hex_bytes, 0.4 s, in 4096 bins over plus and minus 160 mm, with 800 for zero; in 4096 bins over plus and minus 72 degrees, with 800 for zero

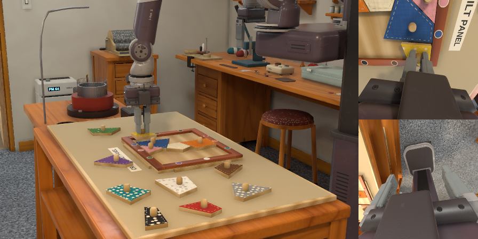R 253 178 1737, 0 100 0, 77 0 63, 94. L -104 380 1337, 0 100 0, -97 0 -26, 13. Base. Camera 1281, 0 26 97, 100 0 0

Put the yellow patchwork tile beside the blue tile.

8008008008008008000007F4803841800800800FFF800800800
